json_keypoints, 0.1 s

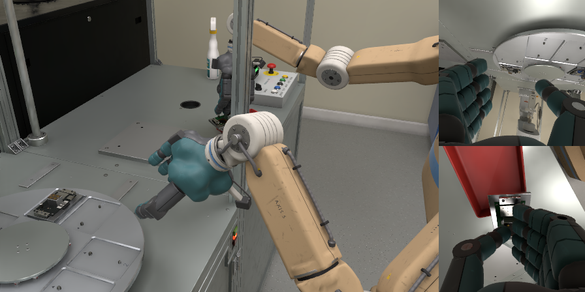R 705 -329 118, 6 18 -98, -71 69 8, 1, tips 0 -15 180, 43 11 183, 14 11 183, -14 11 183, -43 11 183. L 638 289 193, 73 -16 -66, 4 98 -20, 83, tips 0 57 181, 43 -52 183, 14 -52 183, -14 -52 183, -43 -52 183. Camera 295 903 665, 30 -83 -47, -94 -34 1
{"right": {"points": [698.3, -350.8, 235.7, 712.8, -336.6, 117.0, 697.8, -322.1, 118.8], "thumb": [0.0, -15.3, 179.8], "index": [42.7, 11.4, 183.2], "middle": [14.2, 11.5, 183.2], "ring": [-14.2, 11.4, 183.1], "little": [-42.7, 11.4, 183.1]}, "left": {"points": [549.7, 308.7, 272.4, 639.8, 339.4, 183.0, 635.7, 238.8, 203.4], "thumb": [0.0, 56.6, 180.7], "index": [42.7, -51.9, 183.1], "middle": [14.2, -51.9, 183.1], "ring": [-14.2, -51.9, 183.1], "little": [-42.7, -51.9, 183.1]}}

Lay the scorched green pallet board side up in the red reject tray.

{"right": {"points": [683.4, -395.6, 234.9, 695.9, -379.8, 116.2, 680.0, -367.3, 117.9], "thumb": [0.0, -2.6, 174.0], "index": [42.7, 6.4, 181.2], "middle": [14.2, 5.4, 181.2], "ring": [-14.2, 6.4, 181.2], "little": [-42.7, 6.4, 181.2]}, "left": {"points": [549.7, 308.4, 272.5, 639.7, 339.1, 183.1, 635.8, 238.7, 203.4], "thumb": [0.0, 56.0, 180.6], "index": [42.7, -52.3, 183.2], "middle": [14.2, -51.7, 183.1], "ring": [-14.2, -51.7, 183.1], "little": [-42.7, -51.7, 183.1]}}
